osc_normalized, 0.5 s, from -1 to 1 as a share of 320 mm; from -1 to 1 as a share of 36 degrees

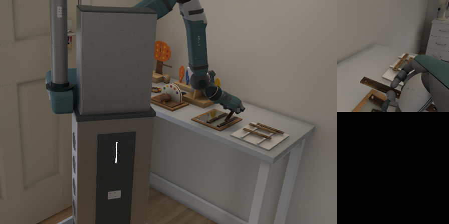R 19 -553 57, 43 -49 -75, -76 -65 -1, 3, tips 17 34 106, 18 59 109, 7 44 65. Base. Camera -1320 312 681, 85 -36 -39, -35 -93 9

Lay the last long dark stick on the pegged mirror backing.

[0.002, 0.000, 0.000, 0.000, 0.000, 0.000, 1.00, 0.000, 0.000, 0.000, 0.000, 0.000, 0.000, 0.000, 0.000, 0.000, 0.303, -0.018, -0.196]
